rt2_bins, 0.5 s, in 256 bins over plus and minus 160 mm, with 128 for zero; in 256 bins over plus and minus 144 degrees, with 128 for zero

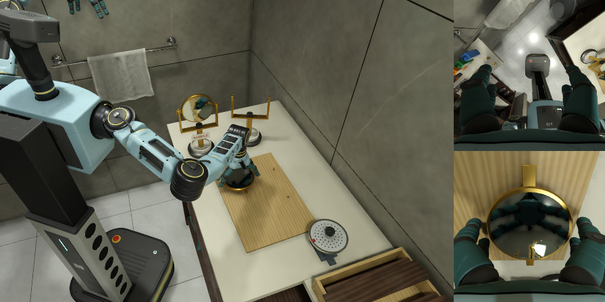R 267 -541 31, 0 0 -100, -63 77 0, 112, tips 19 -78 123, 19 77 124, -19 77 124, -19 -77 124. L 491 147 514, 0 0 -100, 0 -100 0, 112, tips 19 66 131, 19 -66 131, -19 -66 131, -19 66 131. Base. Camera -524 -781 986, 67 24 -70, 33 -94 -1

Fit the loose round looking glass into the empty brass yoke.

0 128 128 127 128 128 128 0 128 125 127 128 133 126 128 133 126 128 123 126 128 128 128 128 128 128 0 128 128 128 128 128 128 128 128 128 128 128 128 128 128 128
